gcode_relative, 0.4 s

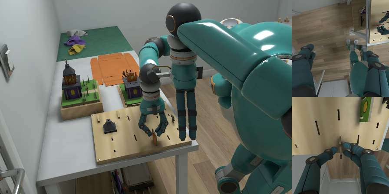R 413 64 50, 0 1 -100, -97 -24 0, 14, tips 0 -16 146, 12 14 147, -12 15 147. L 329 308 272, 0 0 -100, 0 -100 0, 126, tips 0 75 145, 12 -74 147, -12 -74 147. Base. Camera 392 857 631, 4 -88 -48, -100 -1 -7

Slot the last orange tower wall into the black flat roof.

T1 G91 G1 X0.0 Y0.0 Z0.0 A0.0 B0.0 C0.0 S0.2
T1 M100 (thumb) 0.0 8.7 0.1
T1 M100 (index) 0.0 -6.2 0.1
T1 M100 (middle) 0.0 -6.9 0.1
